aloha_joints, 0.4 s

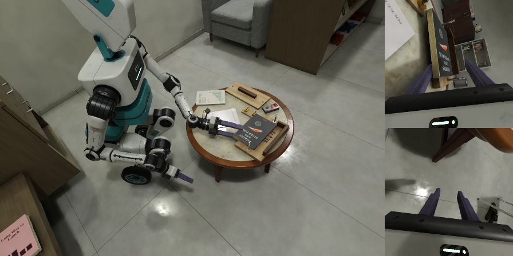R joints -35 6 12 119 18 -51 110, 334 -323 322, 57 0 -82, 71 -49 50, 50. L joints 36 -7 -72 60 -51 -51 -4, 626 -121 479, 96 -19 -19, 16 -17 97, 90. Torso joints 14. Base. Camera 539 -796 1364, -15 62 -77, 99 6 -14
[0.627, -0.123, -1.254, 1.047, -0.891, -0.887, -0.078, 0.71, -0.607, 0.113, 0.213, 2.083, 0.308, -0.896, 1.921, 0.39, 0.014, 0.000, 0.000, 0.000]

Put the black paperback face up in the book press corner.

[0.611, -0.098, -1.251, 1.099, -0.874, -0.900, -0.107, 0.71, -0.607, 0.113, 0.213, 2.083, 0.308, -0.896, 1.921, 0.39, 0.014, 0.000, 0.000, 0.000]
